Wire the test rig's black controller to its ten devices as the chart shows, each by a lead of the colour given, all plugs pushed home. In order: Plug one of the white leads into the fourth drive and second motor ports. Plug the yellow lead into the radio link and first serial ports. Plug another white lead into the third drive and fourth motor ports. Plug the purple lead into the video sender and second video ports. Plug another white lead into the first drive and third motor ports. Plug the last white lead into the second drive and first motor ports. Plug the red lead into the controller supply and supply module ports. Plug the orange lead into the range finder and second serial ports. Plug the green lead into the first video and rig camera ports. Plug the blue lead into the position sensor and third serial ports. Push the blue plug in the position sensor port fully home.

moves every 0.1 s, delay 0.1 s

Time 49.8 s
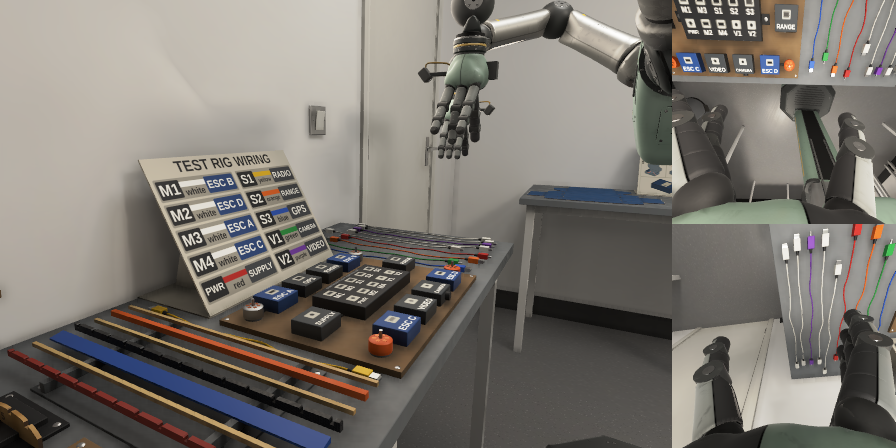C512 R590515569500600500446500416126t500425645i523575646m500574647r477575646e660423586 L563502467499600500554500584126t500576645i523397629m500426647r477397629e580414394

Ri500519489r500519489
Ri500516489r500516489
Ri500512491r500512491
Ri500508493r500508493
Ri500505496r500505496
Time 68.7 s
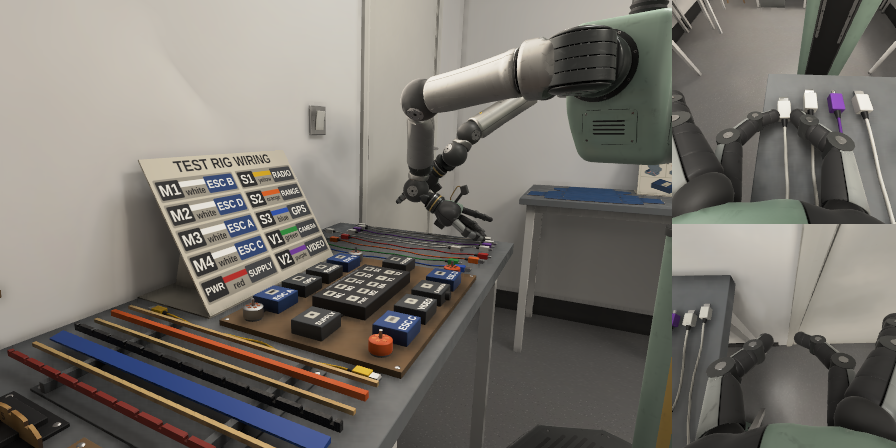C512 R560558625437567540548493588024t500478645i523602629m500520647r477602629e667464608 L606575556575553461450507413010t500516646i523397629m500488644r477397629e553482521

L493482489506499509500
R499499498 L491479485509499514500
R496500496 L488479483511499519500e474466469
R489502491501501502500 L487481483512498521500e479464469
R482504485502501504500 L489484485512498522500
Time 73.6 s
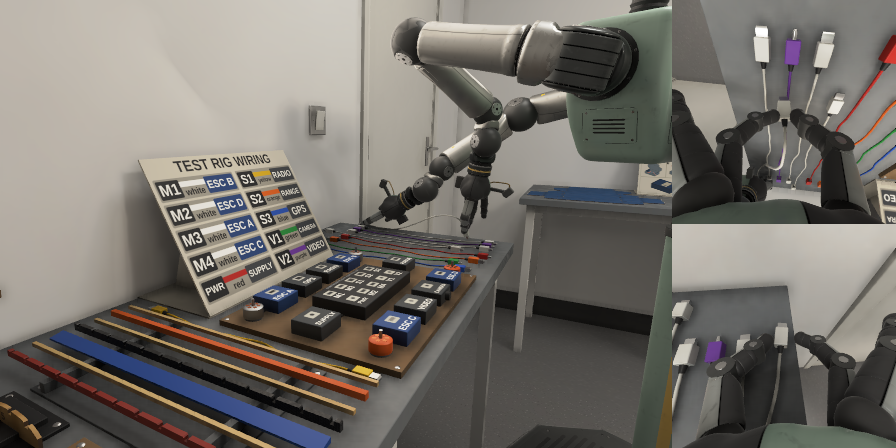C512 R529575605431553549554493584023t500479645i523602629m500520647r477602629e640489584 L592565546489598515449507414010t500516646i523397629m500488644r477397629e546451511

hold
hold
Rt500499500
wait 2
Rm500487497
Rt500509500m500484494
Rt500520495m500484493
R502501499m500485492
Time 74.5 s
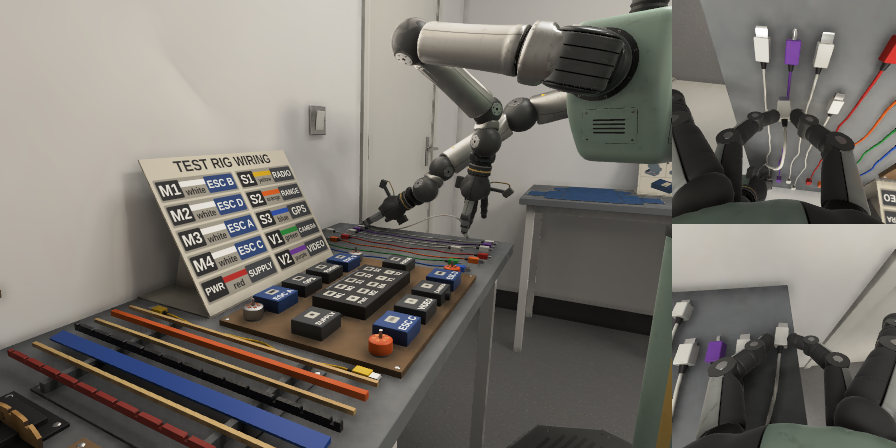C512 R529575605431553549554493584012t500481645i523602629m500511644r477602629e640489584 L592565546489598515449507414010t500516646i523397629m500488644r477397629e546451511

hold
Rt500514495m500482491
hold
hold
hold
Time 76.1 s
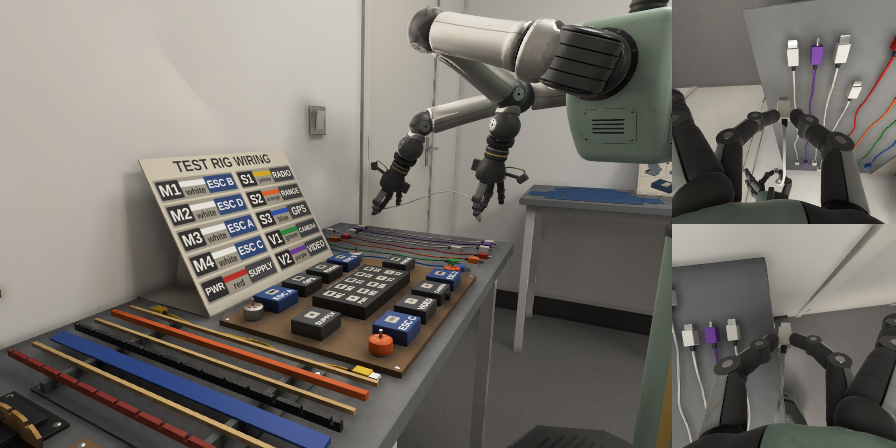C512 R539564608465588531555493583011t500485645i523602629m500513644r477602629e635475580 L604552553484596521434505425010t500516646i523397629m500488644r477397629e559442521

R544493479493507491500 L535467516504518507500e535475510
R545492477493508492500 L532464515505519508500e533471504
R544490477493509491500 L528462514506520508500e534461494
R543486476491510490500e509486510 L524462511507521507500e527462487
R541482477489511489500e507476506 L520463509507520506500
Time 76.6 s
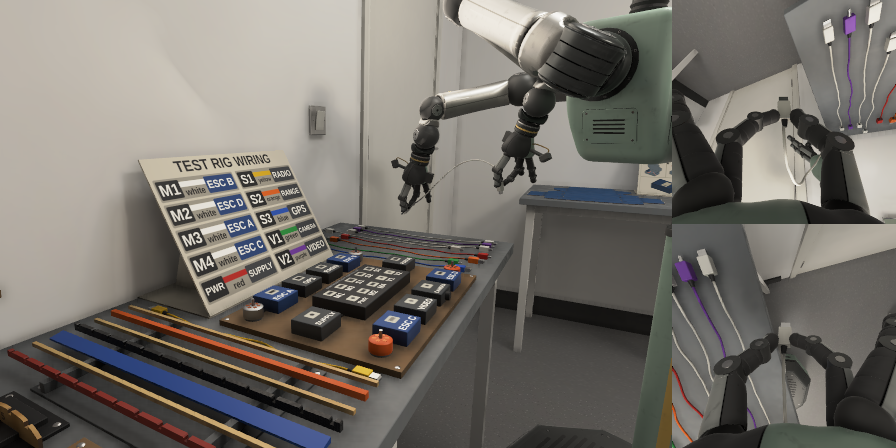C512 R562560596484597521565494576011t500485645i523602629m500513644r477602629e642469590 L622533562480591536412499453010t500516646i523397629m500488644r477397629e580424525

R536478480487512488500e504470501 L515467507507517505500
R532474484485514488500e504468499 L510474505506514504500
R526469487484515488500e504469497 L505485502503508503500
R521465490483516489500e500474494 L502494501501503501500
R514462494482516490500e498478491 L501499500
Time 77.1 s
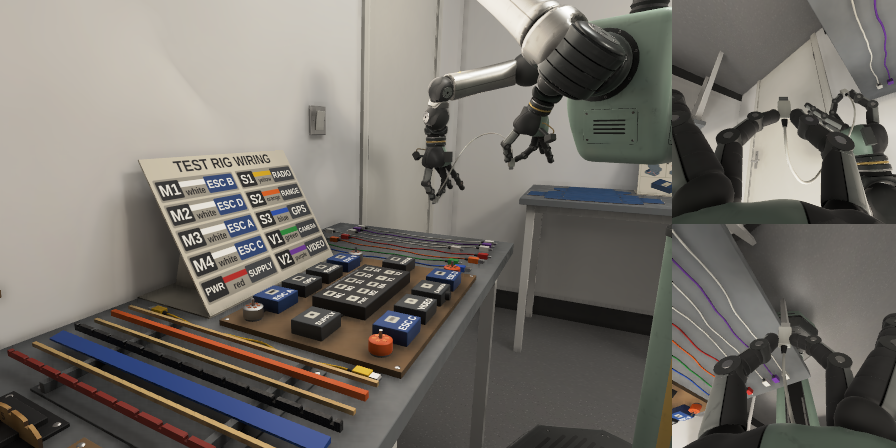C512 R580547586506600497581497559011t500485645i523602629m500514644r477602629e646454591 L630518566484585551402494480010t500516646i523397629m500488644r477397629e584413518

R509460497480516491500e494480487
R504461500480515492500e489483482
R500461501482515493500e486484478
R498466501485513495500e487489480
R498473501488510496500e490493485
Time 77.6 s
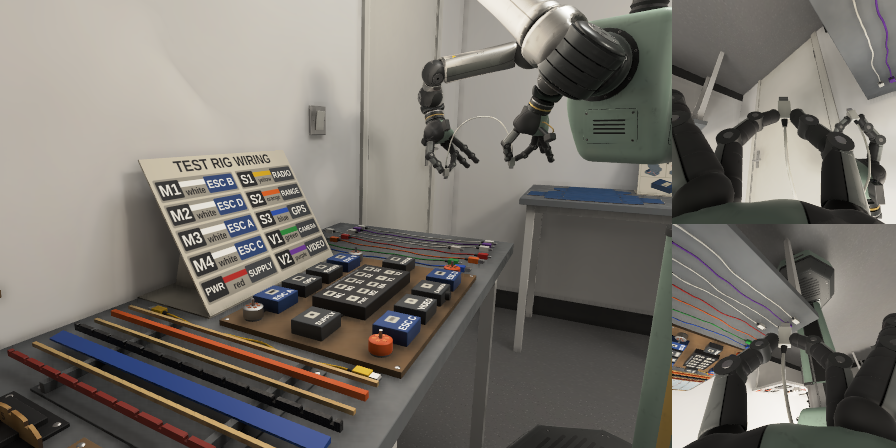C512 R584526584514591460594500533011t500485645i523602629m500514644r477602629e644442585 L630518566484585551402494480010t500516646i523397629m500488644r477397629e584413518

R500485500493505498500e494497491
hold
hold
hold
hold
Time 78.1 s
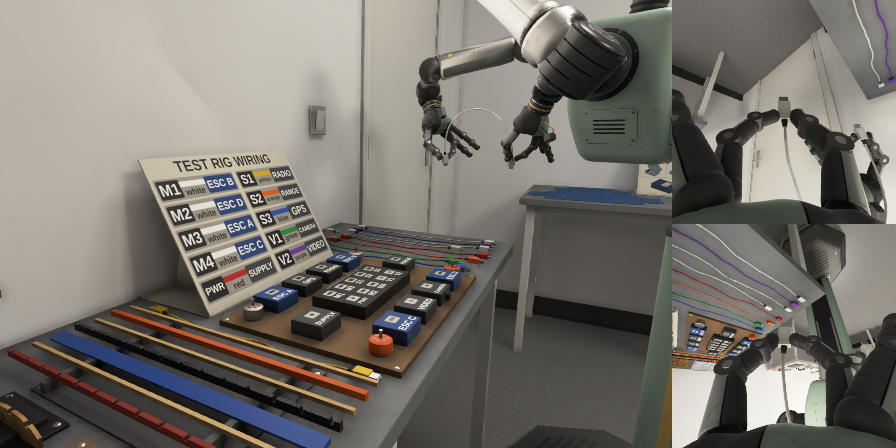C512 R583518584513585449597500524011t500485645i523602629m500514644r477602629e642440581 L630518566484585551402494480010t500516646i523397629m500488644r477397629e584413518

hold
hold
R502500498
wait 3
B500501502
B500505510
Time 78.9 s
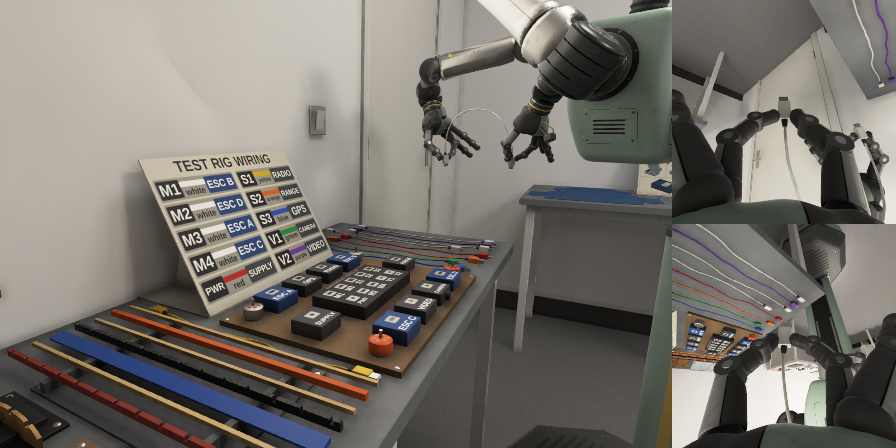C512 R584518584513585449597500525011t500485645i523602629m500514644r477602629e642440581 L630518566484585551402494480010t500516646i523397629m500488644r477397629e584413518

B499510521
B498515532
B498520542
B497525552
B497528559
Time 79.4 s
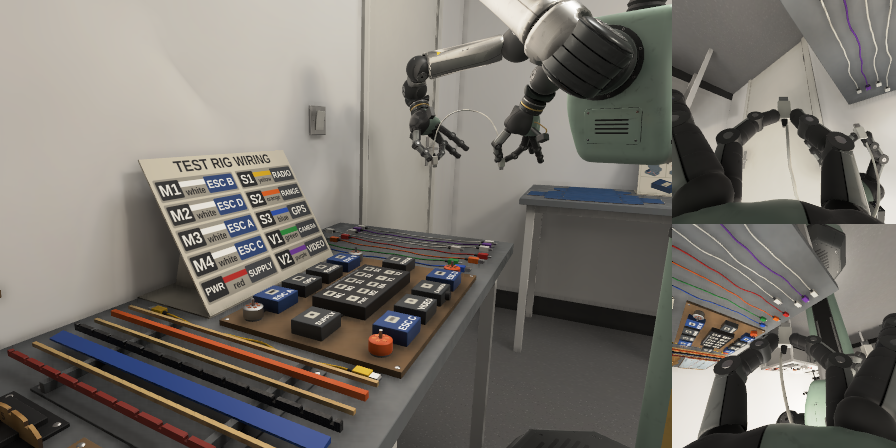C512 R570518571518585450594500533011t500485645i523602629m500514644r477602629e628440574 L618518558480585549405494471010t500516646i523397629m500488644r477397629e576413506

B496531567
B495533571
B495535576
B495536579
B495537578
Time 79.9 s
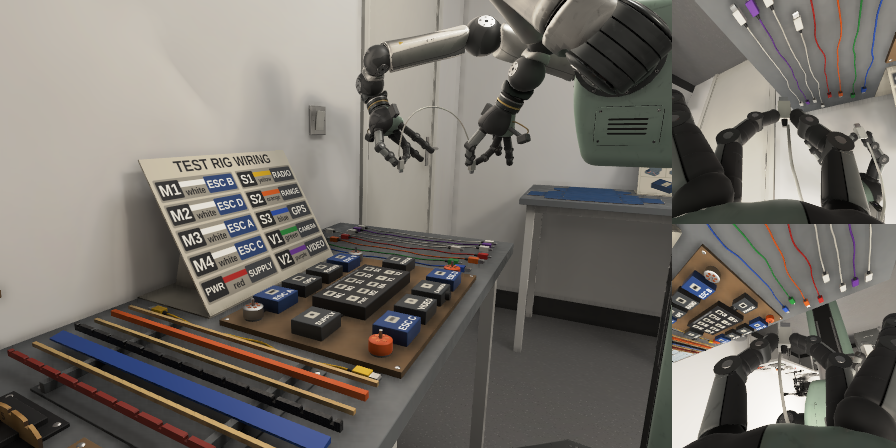C512 R539519530530585456583500556011t500485645i523602629m500514644r477602629e594440548 L588518529468585542415494448010t500516646i523397629m500488644r477397629e561413468

B495537577
B495535576
B495533572
B496530564
B496527558
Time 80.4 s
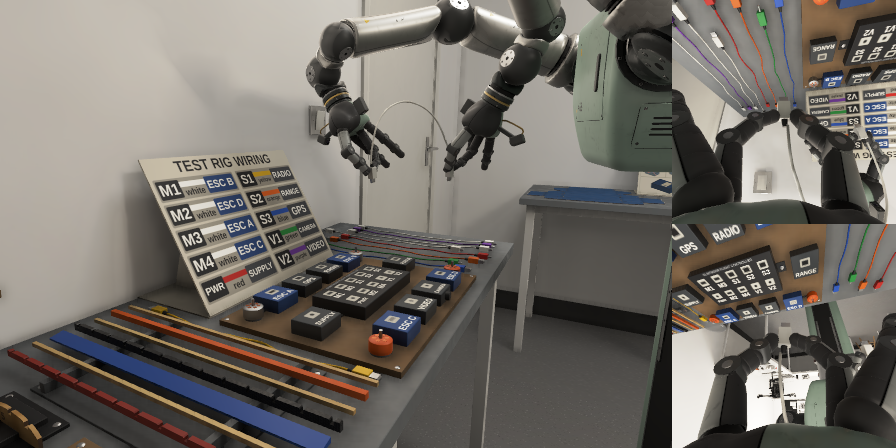C512 R517519475541585467563499577011t500485645i523602629m500514644r477602629e566440509 L564518489457585532433494426010t500516646i523397629m500488644r477397629e556413423

B497523549
B498519540
B499514529
B499508518
B500503508
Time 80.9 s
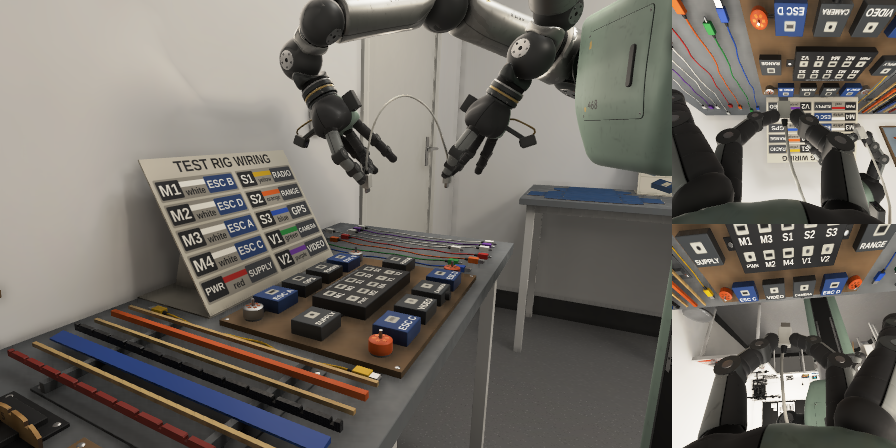C512 R512518440546585475549499587011t500485645i523602629m500514644r477602629e554440482 L557518462453585524447494415010t500516646i523397629m500488644r477397629e560413396

hold
hold
hold
hold
hold
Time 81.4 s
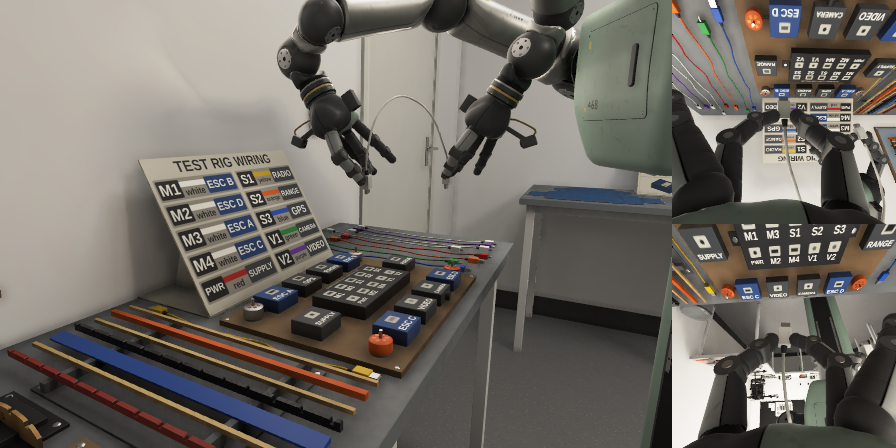C512 R512518439547585475548500588011t500485645i523602629m500514644r477602629e553440480 L556518461452585523448494415010t500516646i523397629m500488644r477397629e560414394

hold
hold
hold
hold
R502512499499500501500e496508509 L501512499
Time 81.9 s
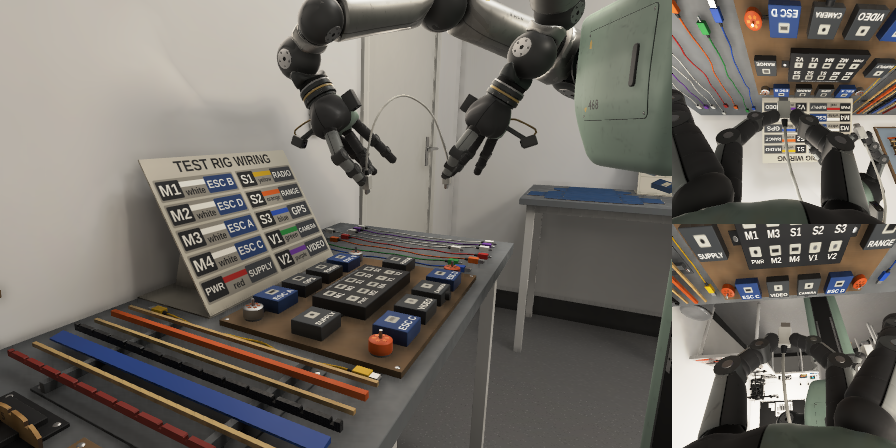C512 R512518439547585475548500588011t500485645i523602629m500514644r477602629e553440480 L556518460452585523448494415010t500516646i523397629m500488644r477397629e560413394

R501526498498500502500e493516516 L500525499
R500537498496501502500 L500536499
R499543497495501502500 L500543499
R499547497496501502500 L500546499
R500547497497501502500 L501546499499500501500e491531526
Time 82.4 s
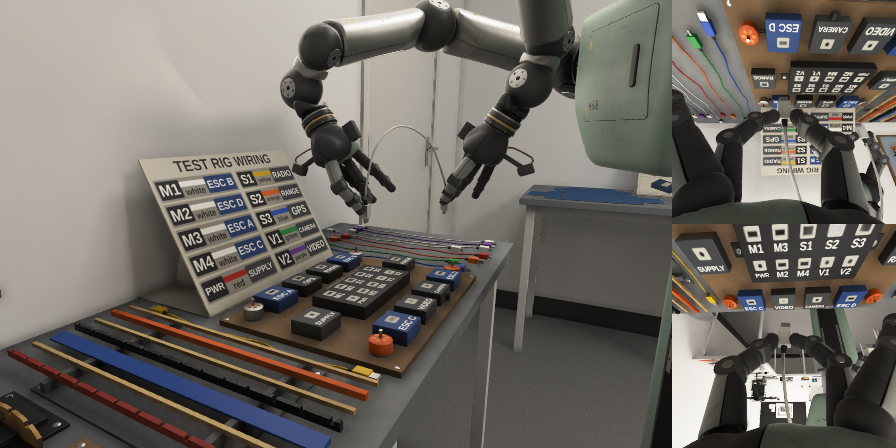C512 R511534437544585470548505587011t500485645i523602629m500514644r477603629e550450488 L556533460452585523448494415010t500516646i523397629m500488644r477397629e556423402

R501543498498500502500 L502542498e491533521
R502536498 L501536499e485540509
R501528499 L501528499e485536502
R501520499 L501519499e489527499
R502510499 L501509499e493515497
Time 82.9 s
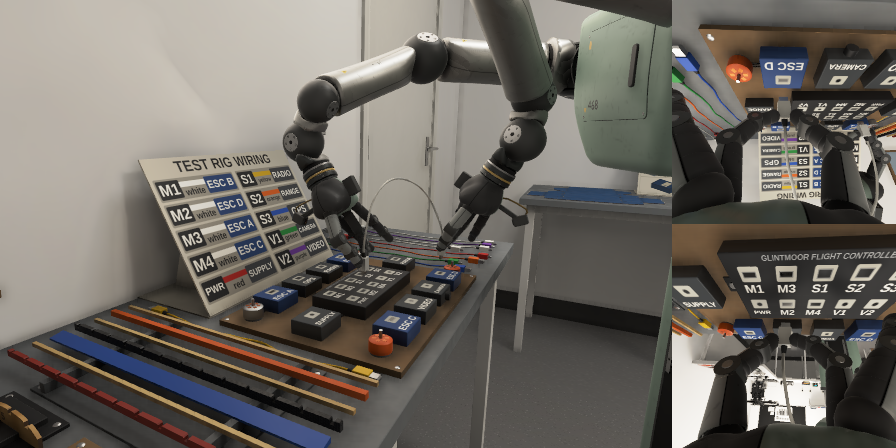C512 R511556437543584468548509587011t500485645i523602629m500514644r477603629e548464489 L555555460452585522448493415010t500516646i523397629m500488644r477397629e550442411

L502502499
R502498500
hold
L501499500
hold
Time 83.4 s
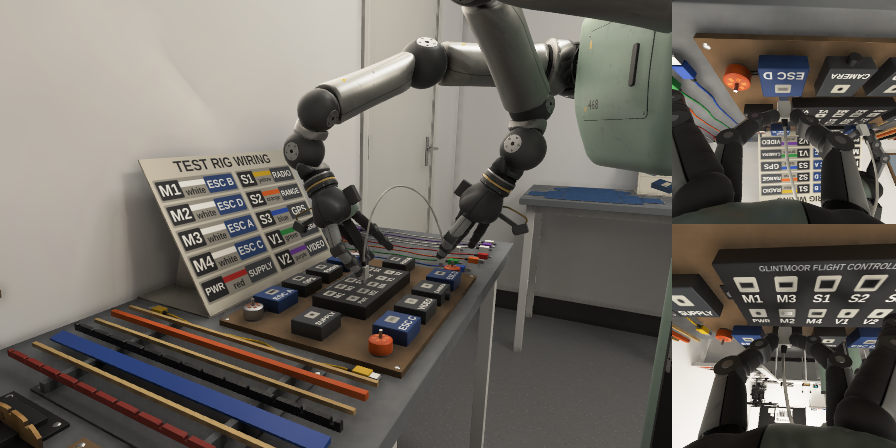C512 R511558437542585468549509587011t500485645i523602629m500514644r477603629e547466489 L555557460451585522448492415010t500516646i523397629m500488644r477397629e549446411

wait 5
R501499500
hold
hold
hold
R501502500500501500500 L501503500
R501506501500502500500 L501506500
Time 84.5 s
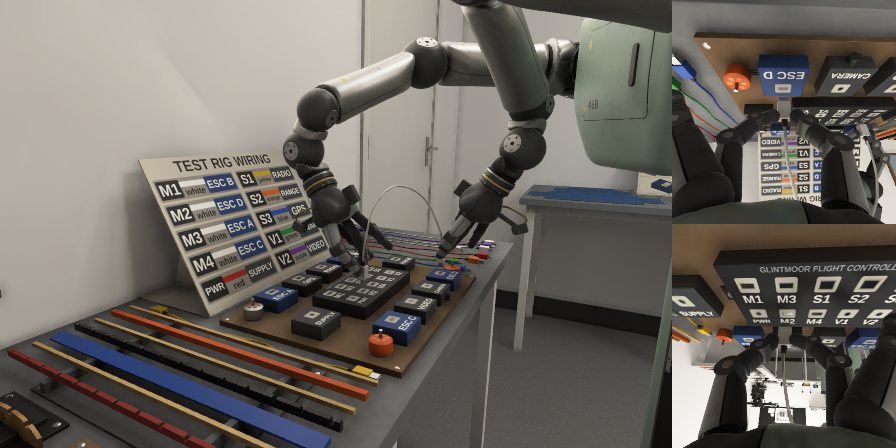C512 R511559437542585468549509587011t500485645i523602629m500514644r477603629e547466489 L555558460451585522448493415010t500516646i523397629m500488644r477397629e549446412

R502507501 L501507500
R502506501500501500500 L500506500
R502505500 L501505500
R502504500 L501504499e494511494
R502503499 L501503499e492515491
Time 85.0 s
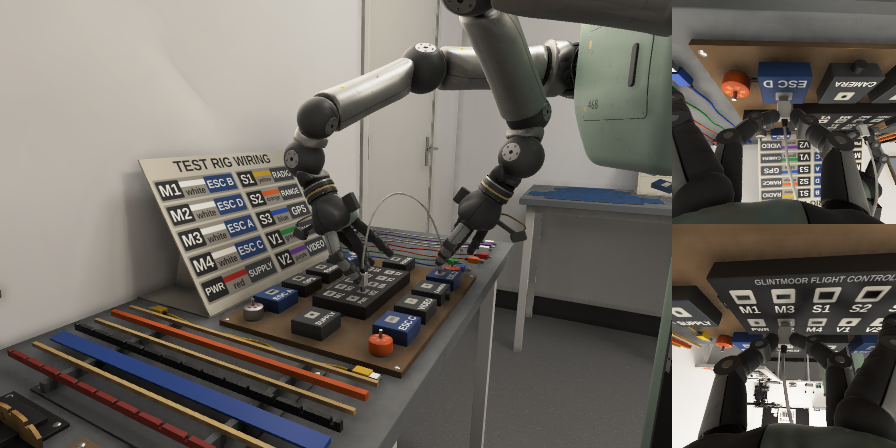C512 R511562437542584467551509586011t500485645i523602629m500514644r477603629e547468489 L555561460451585522448492415010t500516646i523397629m500488643r477397629e549448413

R501503499 L501503499e493513492
L501503500
hold
R502501500
hold
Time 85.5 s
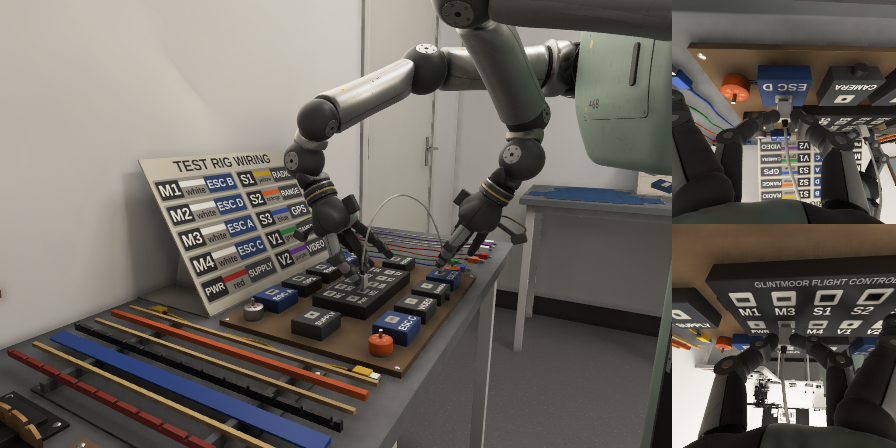C512 R511563437542584467551509586011t500485645i523602629m500513644r477603629e547469489 L555562460451584522448492415010t500516646i523397629m500488643r477397629e547453411

hold
hold
hold
Rt500511496i500498502m500490497r500498502 Lt500488495i500503503m500508498r500503503
R502502500t500521490i500494505m500475488r500494505 L500502501t500477489i500506505m500523489r500506505
R502504499501500500500t500529483i500494505m500463477r500494505 L499504501t500469482i500506505m500535479r500506505
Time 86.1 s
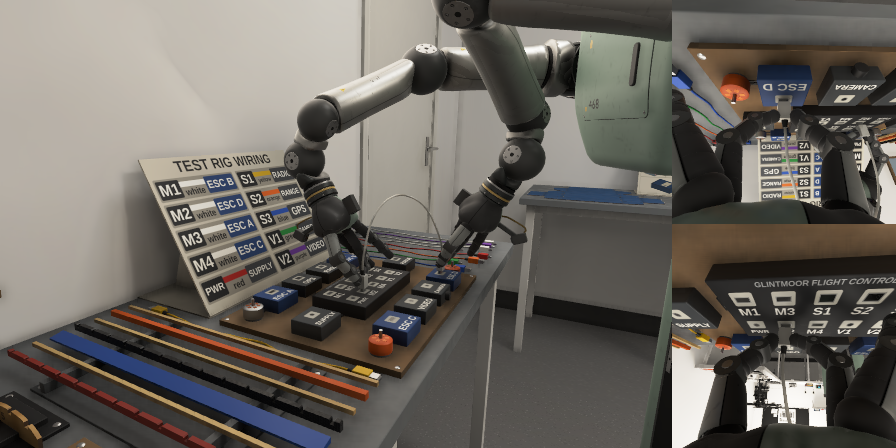C512 R511563437542584467551509586011t500486645i523602629m500514644r477602629e547469489 L555562460451584522448492415010t500516646i523397629m500488643r477397629e547453411

R503505499502501499500i500494505r500494505 L499506500i500506505m500536477r500506505
R503507499502502499500t500527484i500494505m500462476r500494505 L500507500t500472484i500506505r500506505
R503509499502502499500i500493505r500493505e501511492 L500508500i500506505r500506505
R503510499502501499500t500526485i500493505m500462477r500493505 L499509501i500507505m500536478r500507505
R504511499502501499500i500493504r500493504 L499509501
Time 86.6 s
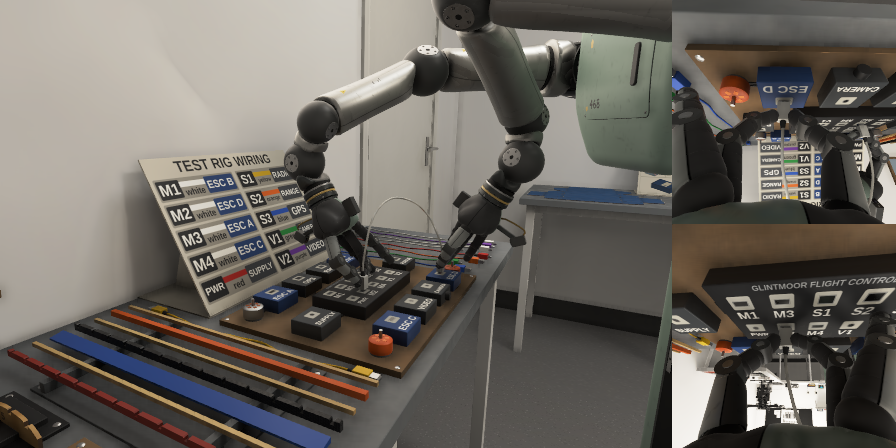C512 R511564437542585468553506585009t500488644i523592638m500514644r477592638e548471486 L555564460451584522448492415009t500513644i523407638m500487643r477407638e546455411

Rt500527485i500493504r500493504
hold
Ri500493504r500494503 Lt500471484i500502501m500535479r500502501
hold
Li500502501r500502501
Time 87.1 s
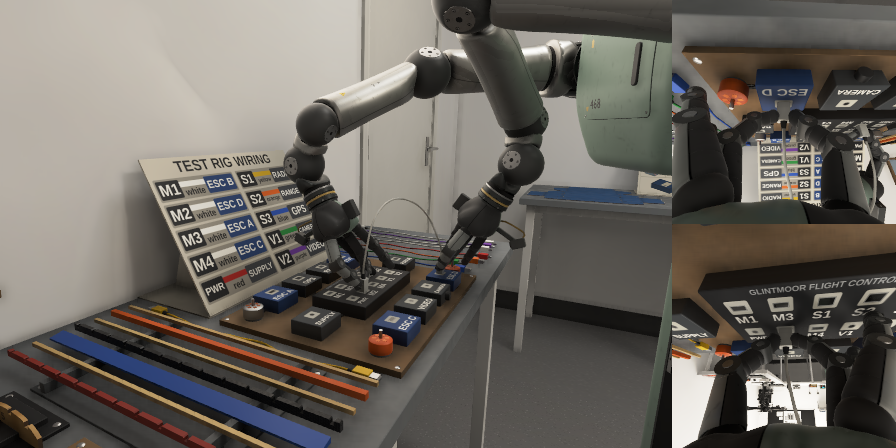C512 R511565437542585469553504584009t500488644i523590639m500514644r477584643e548472485 L555564460451584522448492415009t500514644i523412640m500487643r477412640e546455411

Ri500493504r500496502 Li500503502r500503502
hold
hold
R503505499t500514494i500497502m500479491r500500499 L500505501t500485493m500519492
R503503499t500501500i500501500m500499500r500502499 L500503501t500499500i500499499m500501500r500499499
R503502500t500499500i500501500m500500501 L500501501t500501500m500500501
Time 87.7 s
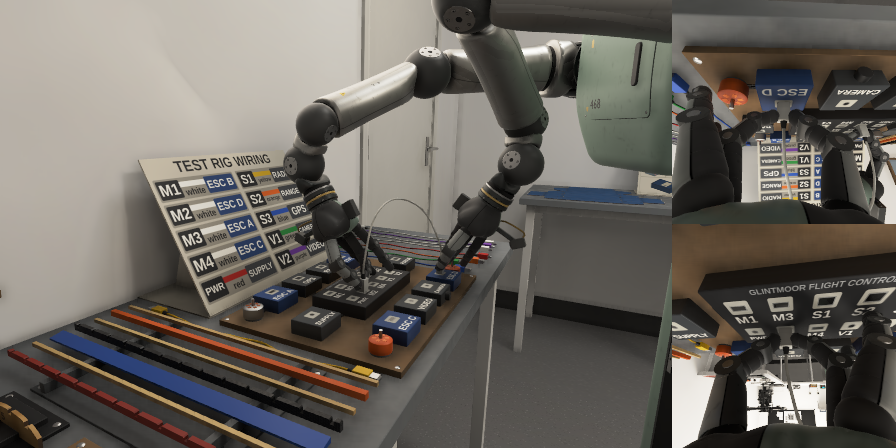C512 R511565437542585470554503584010t500488644i523589639m500515644r477578645e548472484 L555564460451584522448492415009t500514644i523415643m500487643r477415643e546455411

R503500500m500499500 L500499501i500498499r500498499
R503498500t500500499i500500499m500499499 Lt500500499m500500499
R502497500t500499499i500498501m500500499 L502496500t500500499m500500499
R500492501t500495499i500500499m500504499r500501499 L504493499t500501499m500499499
R497486503t500487500i500506496m500511501r500511494 L506490497
